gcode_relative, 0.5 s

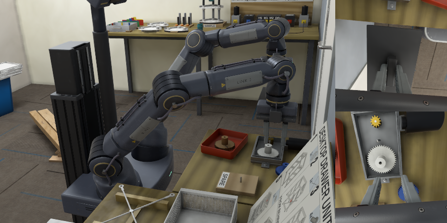R 573 -69 79, 0 0 -100, 100 -1 0, 38. L 544 208 142, 0 0 -100, -100 0 0, 15. Base. Camera 627 -1105 598, -33 86 -38, 94 34 -5

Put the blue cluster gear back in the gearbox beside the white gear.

T1 G91 G1 X34.0 Y-55.6 Z-5.0 A-0.1 B-0.5 C0.5 S37.8
T2 G91 G1 X0.0 Y-0.3 Z0.1 A0.0 B0.0 C0.0 S0.5
